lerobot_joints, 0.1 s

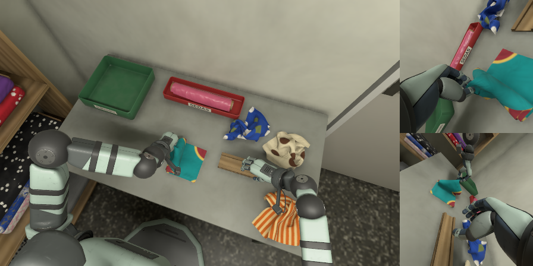R joints 146 67 40 99 36 -48 -103, 474 -268 149, 8 25 -97, 33 91 26, 39, tips 12 14 105, 18 66 105, 3 66 106, -11 65 102. L joints 137 7 62 112 66 3 3, 488 38 109, 5 15 -99, -100 8 -4, 1, tips 14 -34 103, 19 -48 105, 4 -48 105, -11 -43 102. Torso joints 592. Base. Camera 220 -182 957, 39 15 -91, 34 -94 -1
{"right_j1.pos": 146.1, "right_j2.pos": 66.6, "right_j3.pos": 40.2, "right_j4.pos": 99.4, "right_j5.pos": 36.4, "right_j6.pos": -48.3, "right_j7.pos": -103.4, "right_grip.pos": 49, "right_thumb_x.pos": 12.3, "right_thumb_y.pos": 13.6, "right_thumb_z.pos": 104.6, "right_index_x.pos": 17.9, "right_index_y.pos": 65.5, "right_index_z.pos": 105.3, "right_middle_x.pos": 3.1, "right_middle_y.pos": 65.6, "right_middle_z.pos": 105.5, "right_ring_x.pos": -11.0, "right_ring_y.pos": 65.3, "right_ring_z.pos": 102.1, "left_j1.pos": 136.8, "left_j2.pos": 7.2, "left_j3.pos": 61.9, "left_j4.pos": 111.7, "left_j5.pos": 66.0, "left_j6.pos": 2.6, "left_j7.pos": 3.3, "left_grip.pos": 1, "left_thumb_x.pos": 14.2, "left_thumb_y.pos": -34.4, "left_thumb_z.pos": 102.8, "left_index_x.pos": 18.5, "left_index_y.pos": -48.1, "left_index_z.pos": 105.3, "left_middle_x.pos": 3.6, "left_middle_y.pos": -47.8, "left_middle_z.pos": 104.9, "left_ring_x.pos": -10.8, "left_ring_y.pos": -42.6, "left_ring_z.pos": 102.1, "t1.pos": 592.5, "forward.pos": 0.0, "left.pos": 0.0, "turn_left.pos": 0.0}

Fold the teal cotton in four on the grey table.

{"right_j1.pos": 146.1, "right_j2.pos": 66.6, "right_j3.pos": 40.1, "right_j4.pos": 99.4, "right_j5.pos": 36.4, "right_j6.pos": -48.3, "right_j7.pos": -103.5, "right_grip.pos": 49, "right_thumb_x.pos": 12.5, "right_thumb_y.pos": 14.3, "right_thumb_z.pos": 104.6, "right_index_x.pos": 17.9, "right_index_y.pos": 65.7, "right_index_z.pos": 105.4, "right_middle_x.pos": 3.1, "right_middle_y.pos": 65.7, "right_middle_z.pos": 105.5, "right_ring_x.pos": -11.0, "right_ring_y.pos": 65.5, "right_ring_z.pos": 102.2, "left_j1.pos": 138.6, "left_j2.pos": 12.8, "left_j3.pos": 61.4, "left_j4.pos": 114.8, "left_j5.pos": 65.2, "left_j6.pos": 2.8, "left_j7.pos": 2.6, "left_grip.pos": 0, "left_thumb_x.pos": 14.7, "left_thumb_y.pos": -46.6, "left_thumb_z.pos": 97.7, "left_index_x.pos": 17.0, "left_index_y.pos": -39.0, "left_index_z.pos": 102.0, "left_middle_x.pos": 3.8, "left_middle_y.pos": -43.5, "left_middle_z.pos": 103.0, "left_ring_x.pos": -10.8, "left_ring_y.pos": -42.6, "left_ring_z.pos": 102.1, "t1.pos": 592.5, "forward.pos": 0.0, "left.pos": 0.1, "turn_left.pos": 0.0}
